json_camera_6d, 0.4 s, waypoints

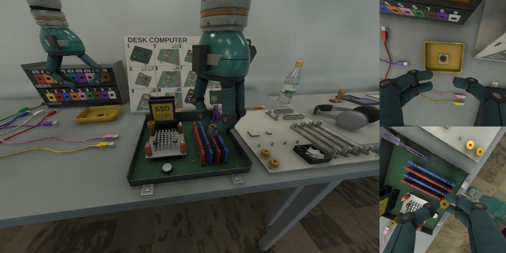R 43 -3 248, 0 84 55, 62 43 -66, 8, tips 0 -12 145, 12 13 146, -12 12 146. L -337 -130 403, -3 79 61, 98 -10 17, 33, tips 0 26 130, 12 -24 131, -12 -25 131. Base. Head -8 33. Camera 236, 0 -84 -54
{"right": {"position": [0.043, -0.003, 0.248], "rotation": [0.782, -0.345, 0.518, 0.623, 0.428, -0.655], "gripper": 0.008, "thumb": [0.000, -0.012, 0.145], "index": [0.012, 0.013, 0.146], "middle": [-0.012, 0.012, 0.146]}, "left": {"position": [-0.337, -0.130, 0.403], "rotation": [-0.200, -0.606, 0.770, 0.979, -0.102, 0.174], "gripper": 0.033, "thumb": [0.000, 0.026, 0.130], "index": [0.012, -0.024, 0.131], "middle": [-0.012, -0.025, 0.131]}, "base": [0.000, 0.000, 0.000], "head": [-0.141, 0.575]}

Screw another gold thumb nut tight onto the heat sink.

{"right": {"position": [-0.007, -0.002, 0.255], "rotation": [0.289, -0.530, 0.798, 0.957, 0.160, -0.240], "gripper": 0.000, "thumb": [0.000, 0.003, 0.137], "index": [0.012, 0.001, 0.141], "middle": [-0.012, 0.000, 0.141]}, "left": {"position": [-0.336, -0.130, 0.402], "rotation": [-0.204, -0.592, 0.780, 0.979, -0.102, 0.178], "gripper": 0.033, "thumb": [0.000, 0.026, 0.130], "index": [0.012, -0.024, 0.131], "middle": [-0.012, -0.024, 0.131]}, "base": [0.000, 0.000, 0.000], "head": [-0.133, 0.568]}
